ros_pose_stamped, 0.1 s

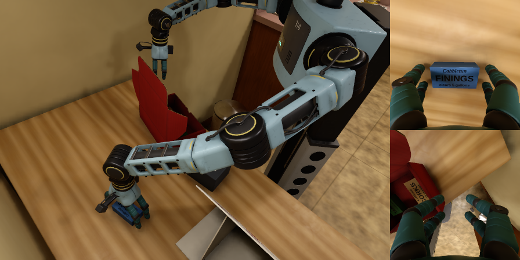R 533 -198 931, 0 0 -100, 15 -99 0, 38, tips 19 -27 131, 19 27 131, -19 27 131, -19 -27 131. L 555 365 808, 0 0 -100, 84 -55 0, 109, tips 19 63 131, 19 -63 131, -19 -63 131, -19 63 131. Base. Camera 422 749 1541, -6 -71 -70, -99 -3 11
right_pose: {position: {x: 0.5329, y: -0.1977, z: 0.9314}, orientation: {x: 0.997, y: 0.078, z: 0.000, w: 0.001}}
right_gripper: {position: 0.0378}
right_thumb: {thumb_x: 0.0186, thumb_y: -0.0266, thumb_z: 0.1309}
right_index: {index_x: 0.0186, index_y: 0.0273, index_z: 0.1312}
right_middle: {middle_x: -0.0186, middle_y: 0.0269, middle_z: 0.1311}
right_ring: {ring_x: -0.0186, ring_y: -0.0273, ring_z: 0.1313}
left_pose: {position: {x: 0.5550, y: 0.3646, z: 0.8079}, orientation: {x: -0.879, y: -0.477, z: 0.000, w: 0.002}}
left_gripper: {position: 0.1089}
left_thumb: {thumb_x: 0.0188, thumb_y: 0.0625, thumb_z: 0.1311}
left_index: {index_x: 0.0186, index_y: -0.0625, index_z: 0.1312}
left_middle: {middle_x: -0.0186, middle_y: -0.0625, middle_z: 0.1311}
left_ring: {ring_x: -0.0186, ring_y: 0.0628, ring_z: 0.1312}
base: {forward: 0.0000, left: 0.0000, turn_left: 0.000}

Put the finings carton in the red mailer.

right_pose: {position: {x: 0.5331, y: -0.1976, z: 0.9313}, orientation: {x: 0.997, y: 0.078, z: 0.000, w: 0.001}}
right_gripper: {position: 0.0383}
right_thumb: {thumb_x: 0.0186, thumb_y: -0.0268, thumb_z: 0.1309}
right_index: {index_x: 0.0186, index_y: 0.0272, index_z: 0.1313}
right_middle: {middle_x: -0.0186, middle_y: 0.0267, middle_z: 0.1311}
right_ring: {ring_x: -0.0186, ring_y: -0.0281, ring_z: 0.1314}
left_pose: {position: {x: 0.5552, y: 0.3650, z: 0.8077}, orientation: {x: -0.879, y: -0.477, z: 0.000, w: 0.002}}
left_gripper: {position: 0.0990}
left_thumb: {thumb_x: 0.0188, thumb_y: 0.0575, thumb_z: 0.1311}
left_index: {index_x: 0.0186, index_y: -0.0575, index_z: 0.1312}
left_middle: {middle_x: -0.0186, middle_y: -0.0575, middle_z: 0.1311}
left_ring: {ring_x: -0.0186, ring_y: 0.0578, ring_z: 0.1312}
base: {forward: 0.0001, left: 0.0001, turn_left: 0.000}
